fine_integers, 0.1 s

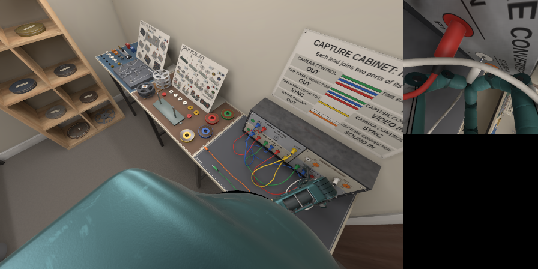R 558 -272 901, 44 -65 -62, -8 -72 69, 4, tips 0 -15 136, 9 5 135, -4 2 135. Base. Camera 81 48 1614, 40 37 -84, 68 -73 0
55782,-27219,90133,23057,1251,5740,388,0,-1533,13611,907,524,13492,-426,246,13463,0,0,0

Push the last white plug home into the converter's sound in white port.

56217,-27102,90334,22977,1239,5796,20,0,-1025,13270,363,256,13138,136,-32,13041,1,0,0
